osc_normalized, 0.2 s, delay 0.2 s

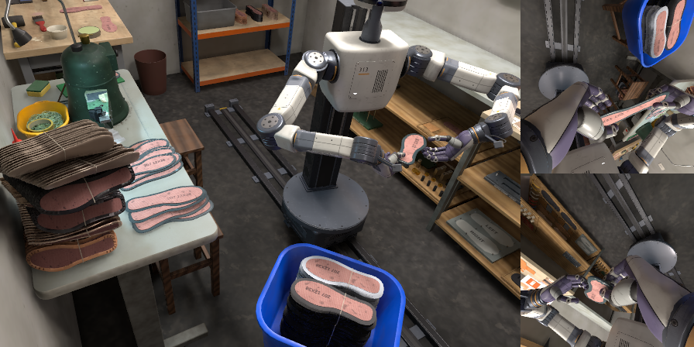R 499 -53 924, -41 91 2, 7 5 -100, 0, tips 15 39 124, 21 53 126, 4 53 124, -13 48 122, -28 50 109. L 454 82 919, -40 -92 3, -10 7 99, 39, tips 15 -20 124, 21 -74 125, 4 -74 125, -12 -74 122, -27 -77 109. Base. Camera 1361 -803 1706, -72 23 -65, 25 97 6

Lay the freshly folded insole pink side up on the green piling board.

[0.000, 0.000, 0.000, 0.000, 0.000, 0.000, 1.00, 0.000, 0.000, 0.000, 0.000, 0.000, 0.000, 0.000, 0.000, 0.000, 0.000, 0.000, 0.000, 0.000, 0.000, 0.000, -0.034, 0.238, -0.003, 0.000, 0.000, 0.000, 0.17, 0.000, 0.000, 0.000, 0.000, 0.000, 0.000, 0.000, 0.000, 0.000, 0.000, 0.000, 0.000, 0.000, 0.000, 0.000, 0.000, 0.000, 0.000]
